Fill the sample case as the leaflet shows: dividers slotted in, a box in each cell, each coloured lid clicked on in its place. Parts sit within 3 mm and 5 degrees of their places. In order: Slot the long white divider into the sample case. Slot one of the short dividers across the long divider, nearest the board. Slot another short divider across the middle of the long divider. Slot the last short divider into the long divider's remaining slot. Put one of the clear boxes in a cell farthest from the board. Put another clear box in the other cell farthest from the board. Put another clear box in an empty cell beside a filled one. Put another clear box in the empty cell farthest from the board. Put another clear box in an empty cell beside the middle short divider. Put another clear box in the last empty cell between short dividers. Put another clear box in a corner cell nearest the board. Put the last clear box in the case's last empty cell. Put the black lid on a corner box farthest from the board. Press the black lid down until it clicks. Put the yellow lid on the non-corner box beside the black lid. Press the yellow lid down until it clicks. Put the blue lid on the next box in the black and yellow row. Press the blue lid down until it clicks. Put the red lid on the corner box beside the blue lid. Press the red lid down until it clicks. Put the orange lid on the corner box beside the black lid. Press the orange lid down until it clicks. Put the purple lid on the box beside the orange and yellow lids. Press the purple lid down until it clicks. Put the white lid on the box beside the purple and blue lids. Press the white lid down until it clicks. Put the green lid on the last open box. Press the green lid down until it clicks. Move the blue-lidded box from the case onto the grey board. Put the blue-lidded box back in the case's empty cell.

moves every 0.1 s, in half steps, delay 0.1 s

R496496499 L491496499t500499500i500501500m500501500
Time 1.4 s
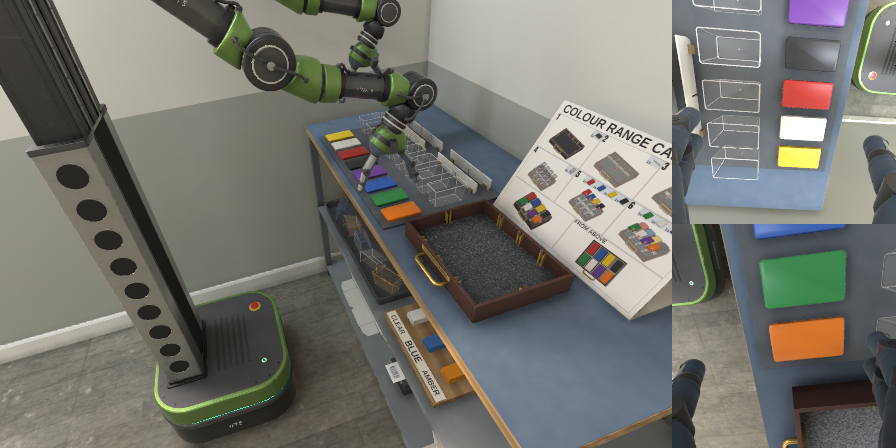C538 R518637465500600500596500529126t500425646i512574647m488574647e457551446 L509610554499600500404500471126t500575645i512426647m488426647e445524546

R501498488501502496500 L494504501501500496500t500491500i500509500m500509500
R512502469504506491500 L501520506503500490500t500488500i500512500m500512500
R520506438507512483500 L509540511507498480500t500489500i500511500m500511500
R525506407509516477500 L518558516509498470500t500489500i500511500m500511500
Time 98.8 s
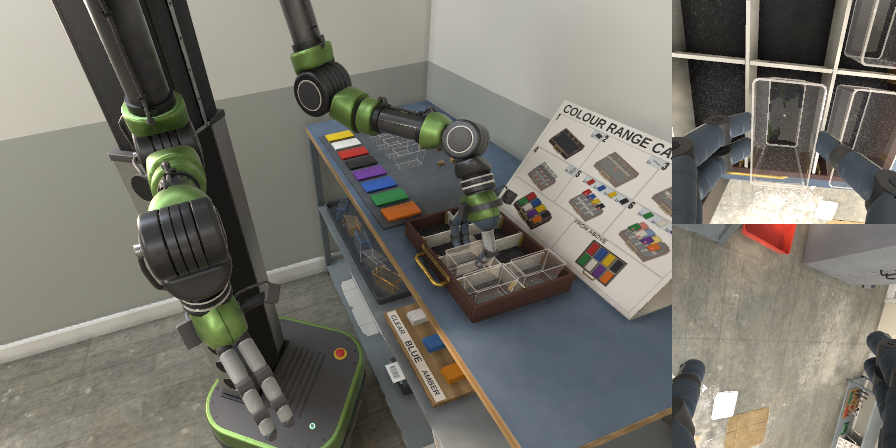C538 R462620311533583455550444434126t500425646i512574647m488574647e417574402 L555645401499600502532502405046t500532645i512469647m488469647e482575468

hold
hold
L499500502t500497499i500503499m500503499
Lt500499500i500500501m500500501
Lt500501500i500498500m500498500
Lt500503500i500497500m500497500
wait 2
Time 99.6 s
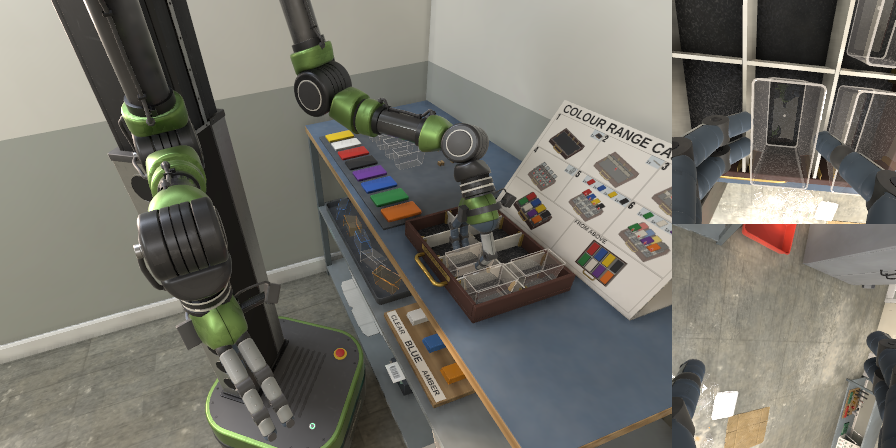C538 R462620311533583455550444434126t500425646i512574647m488574647e417574402 L555646401499600502532502405050t500534645i512467647m488467647e482575468

L499486502
L498464503
L496450526
L492454566
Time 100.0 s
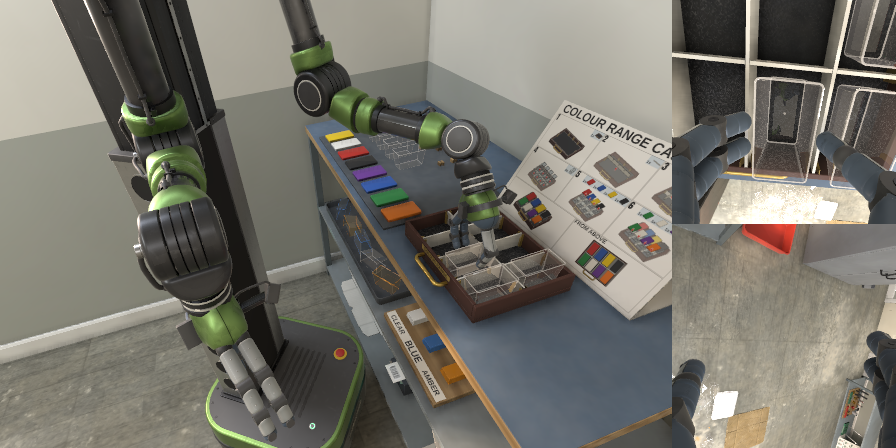C538 R462620311533583455550444434126t500425646i512574647m488574647e417574402 L555643401499600501532502405053t500535645i512466647m488466647e482575468

L486468605
L484482632
L483492640
L483498643
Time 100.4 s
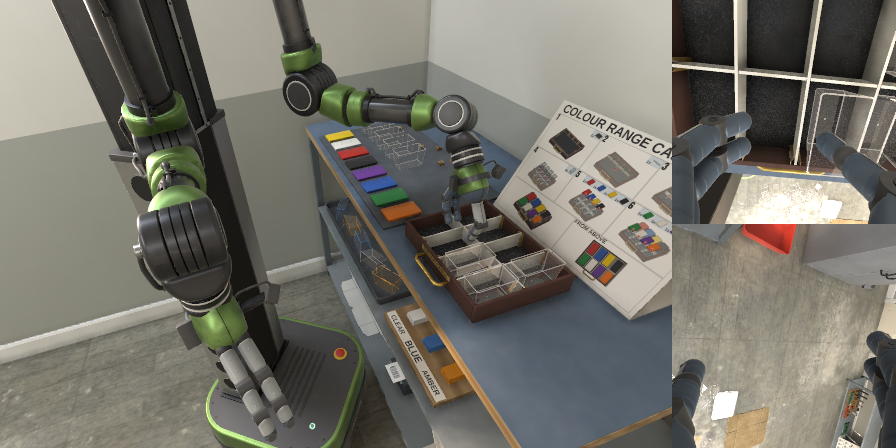C538 R462620311533583455550444434126t500425646i512574647m488574647e417574402 L553638418499600501532501405053t500535645i512466647m488465647e474577476

L483500643500502500500
L483500646
L482498645
L482498645
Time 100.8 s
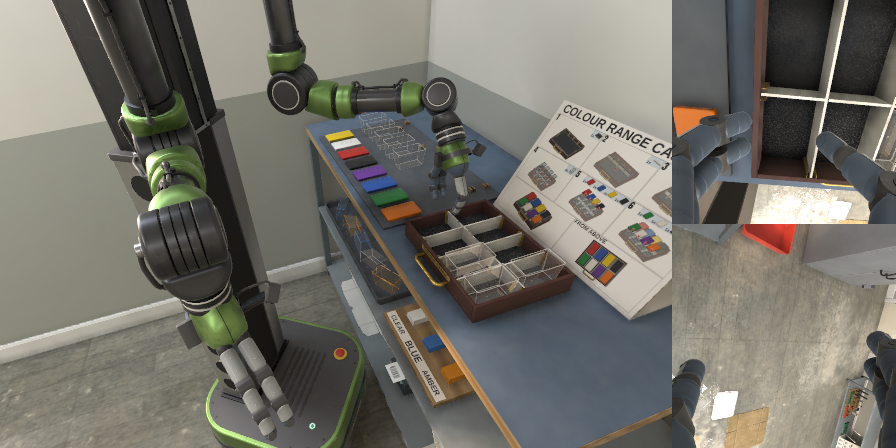C538 R462620311533583455550444434126t500425646i512574647m488574647e417574402 L551638443499600500531500405053t500535645i512466647m488465647e463578482

L482500645
L483500646
L485500644
L485500644
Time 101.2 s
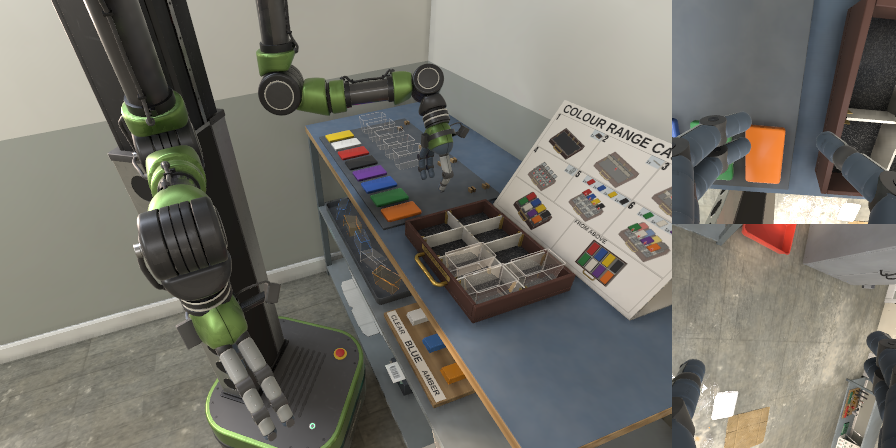C538 R462620311533583455550444434126t500425646i512574647m488574647e417574402 L548637467500600500531500405053t500535645i512466647m488465647e456578482

L482500645
L482500645500500500500
L483498646
L485498647
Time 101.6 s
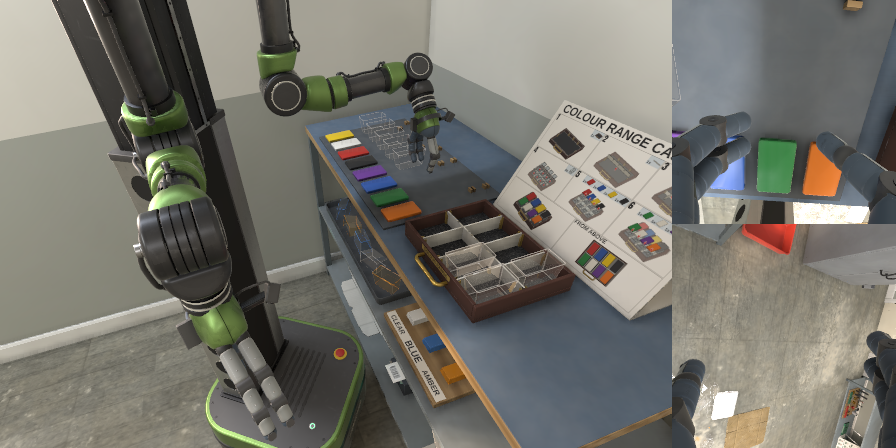C538 R462620311533583455550444434126t500425646i512574647m488574647e417574402 L545637491500600499531499405053t500535645i512466647m488465647e457578480

L485498647
L485500644
L485500630
L487498607
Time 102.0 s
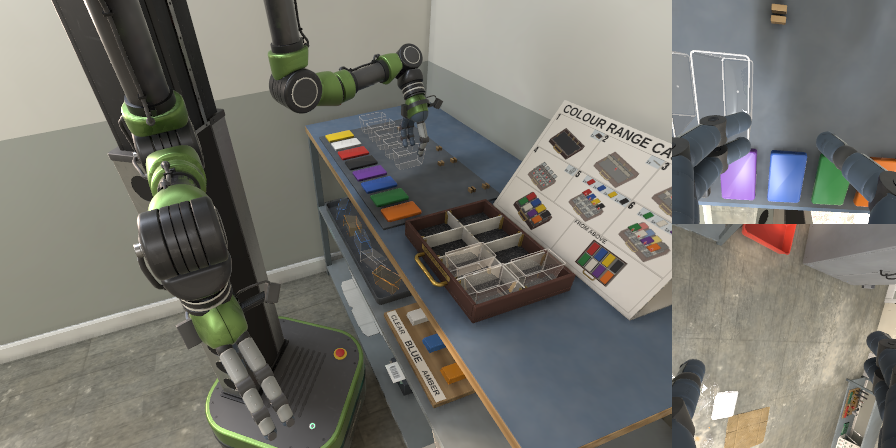C538 R462620311533583455550444434126t500425646i512574647m488574647e417574402 L542637515500600499531499405053t500535645i512466647m488465647e465578482

L491498575
hold
hold
hold
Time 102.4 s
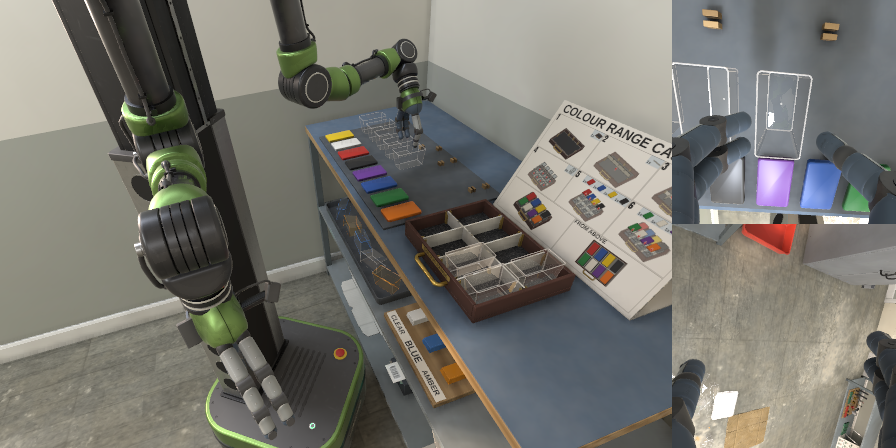C538 R462620312533583455550444434126t500425646i512574647m488574647e417574402 L541637527500600499531499405053t500535645i512466647m488465647e470578487

L499498502
hold
L499502502t500502500i500498500m500498500
L500520500
L500540500501500498500
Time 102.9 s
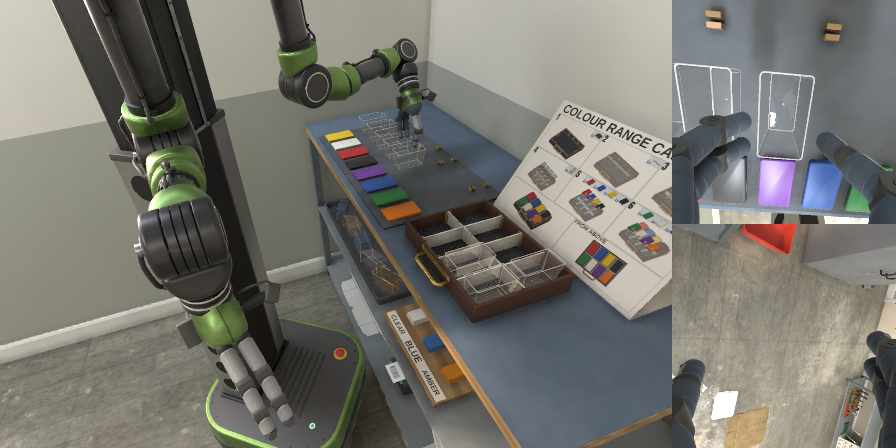C538 R462620311533583455550444434126t500425646i512574647m488574647e417574402 L541637527500600500531500405053t500535645i512465647m488465647e470578488

L498550499
L498548499
L498532499
hold
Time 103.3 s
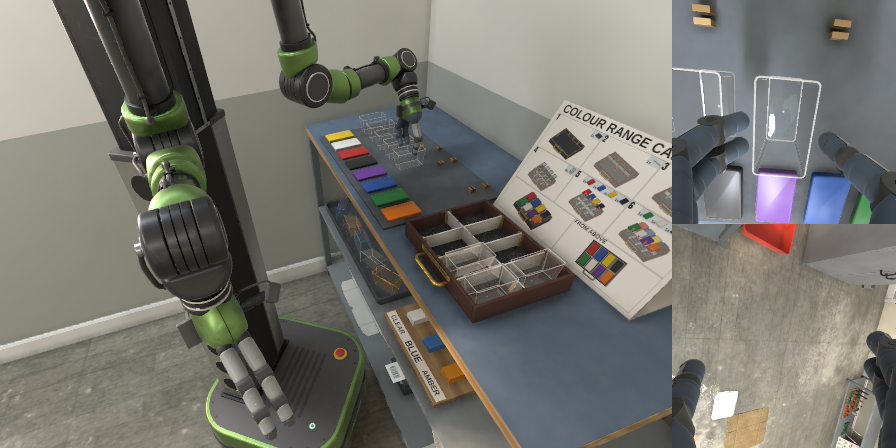C538 R462620312533583455550444434126t500425646i512574647m488574647e417574402 L541645527500600500531500405056t500537645i512464647m488464647e471577488

hold
hold
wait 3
L497498498
hold
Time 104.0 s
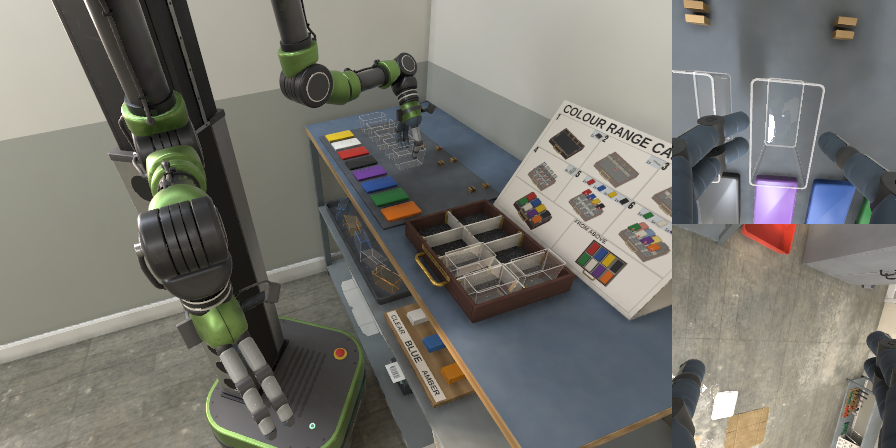C538 R462620312533583455550444434126t500425646i512574647m488574647e417574402 L541647527500600500531500405056t500537645i512464647m488464647e471577488

hold
hold
Lt500496500i500504500m500504500
Lt500495500i500505500m500505500
Li500505500m500505500
